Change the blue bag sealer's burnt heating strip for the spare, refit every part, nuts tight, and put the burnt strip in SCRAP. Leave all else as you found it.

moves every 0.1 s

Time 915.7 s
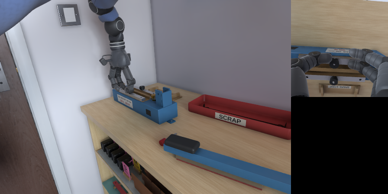C520 R472563446500600500441500581037t500471658i515530660m485531660e510442349

R529501518t500496501e501507505
R493500511e495502510
R477498502
R479497497
R482499502t500505499
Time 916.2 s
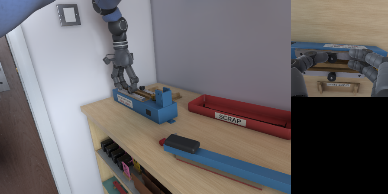C520 R470563449500600500441500581045t500462660i515530660m485531660e509443351

R484501509t500507498
R485501515t500509497
R487501514t500513496
R490501492t500514496e504500494
R496500469t500505499e514497475
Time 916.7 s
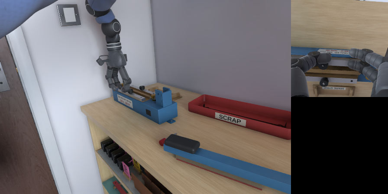C520 R464564448500600499441501581036t500472657i515530660m485531660e507443355

R525497481t500498501e515500477
R550498509t500496502e509506493
R529501518t500496501e501506506
R493501511
R477498502t500499500
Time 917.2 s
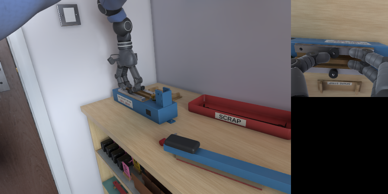C520 R474564450500600499441500581043t500465659i515530660m485531660e510444351

R479497497
R482499502t500505499
R484500508t500507498
R488500509
Rt500513496
